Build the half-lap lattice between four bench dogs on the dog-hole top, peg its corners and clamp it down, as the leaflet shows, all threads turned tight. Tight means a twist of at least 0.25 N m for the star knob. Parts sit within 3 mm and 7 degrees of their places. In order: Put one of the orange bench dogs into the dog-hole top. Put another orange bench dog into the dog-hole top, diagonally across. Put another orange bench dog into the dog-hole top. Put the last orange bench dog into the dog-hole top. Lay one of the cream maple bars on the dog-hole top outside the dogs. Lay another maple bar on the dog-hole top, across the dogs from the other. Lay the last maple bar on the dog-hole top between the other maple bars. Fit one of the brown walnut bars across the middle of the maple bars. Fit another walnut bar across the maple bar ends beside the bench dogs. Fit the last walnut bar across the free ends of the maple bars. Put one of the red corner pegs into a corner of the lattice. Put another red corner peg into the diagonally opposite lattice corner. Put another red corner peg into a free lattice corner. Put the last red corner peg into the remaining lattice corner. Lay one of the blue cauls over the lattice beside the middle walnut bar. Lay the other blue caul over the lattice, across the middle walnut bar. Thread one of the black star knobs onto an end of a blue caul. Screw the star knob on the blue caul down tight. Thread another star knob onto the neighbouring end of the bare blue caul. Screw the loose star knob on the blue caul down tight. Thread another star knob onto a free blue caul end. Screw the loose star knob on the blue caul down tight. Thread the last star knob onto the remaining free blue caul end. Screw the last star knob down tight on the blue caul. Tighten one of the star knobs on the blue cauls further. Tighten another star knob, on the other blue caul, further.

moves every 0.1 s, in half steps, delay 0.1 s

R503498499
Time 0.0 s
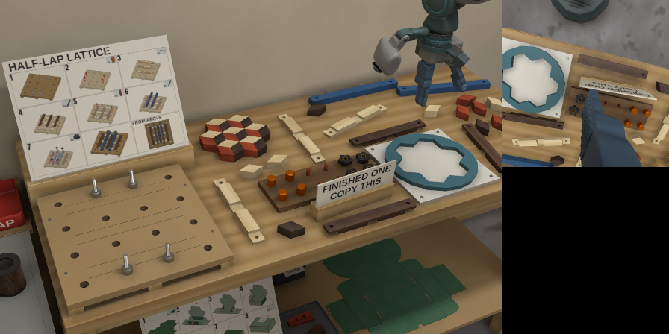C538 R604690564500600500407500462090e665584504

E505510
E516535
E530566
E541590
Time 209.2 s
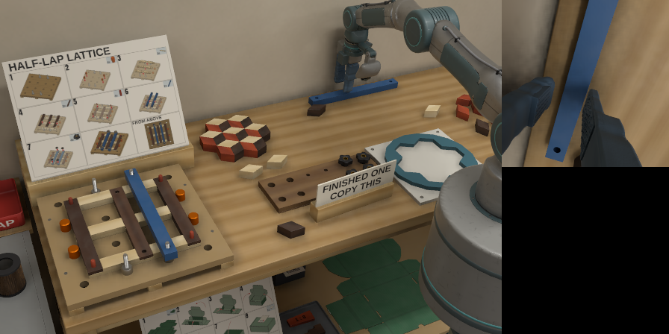C538 R582761699498600505544506410037e615664610

R502532496
R498526499
R497516501
R499506497
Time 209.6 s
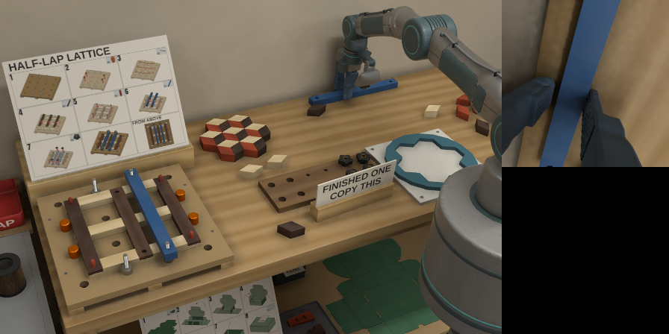C538 R582767699498600505544506410037e615670611

hold
R502496496
R502496496500500500463
hold
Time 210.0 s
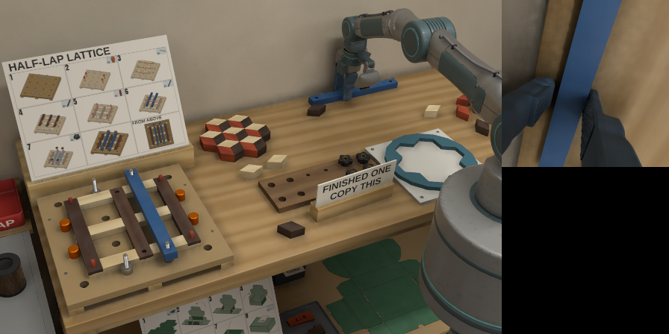C538 R582768699498600505544506410037e615671611

hold
hold
hold
hold
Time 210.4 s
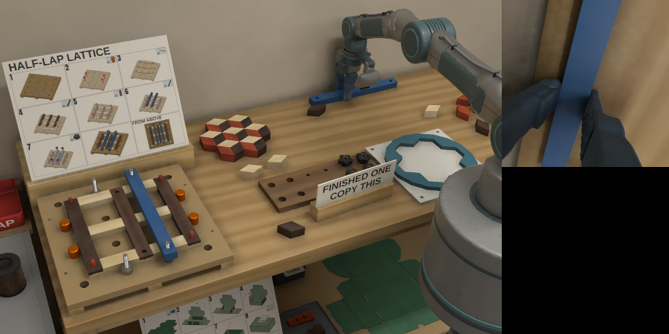C538 R582768699498600505544506410029e615672611

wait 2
R500484496
R500468496
R502444496
R500422491500502500500
R486398478500508500500
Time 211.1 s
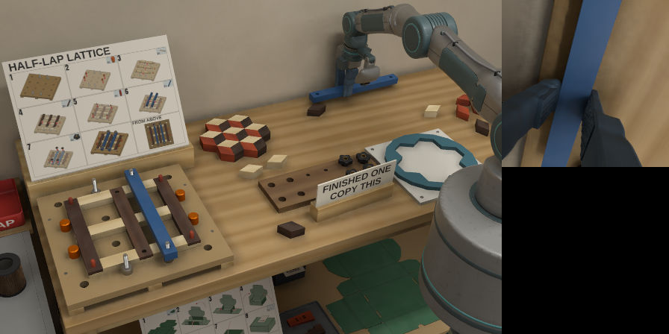C538 R582764699498600505544506410029e615667611

R470390457500516500500
R453406430499524502500
R438430410497532501500
R428458398496538501500
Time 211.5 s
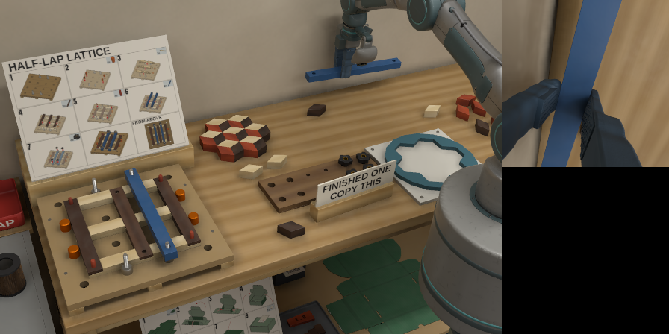C538 R576742691497600506533506406029e612644604

R424476394496540501500
R423490391498540502500
R424492391498540502500
R424496391496540500500
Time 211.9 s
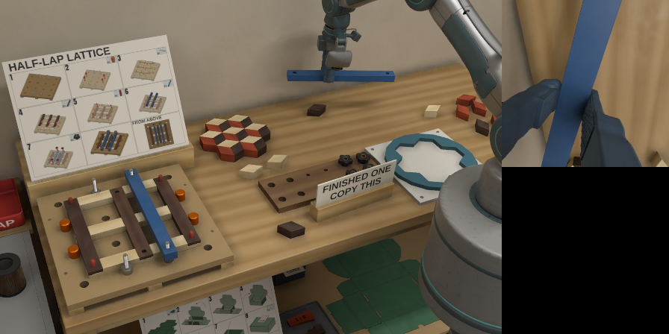C538 R560736669498600505504505400029e605628592

R424496393496540500500
R423498392496540500500
R424496393498540502500
R425496392499540502500
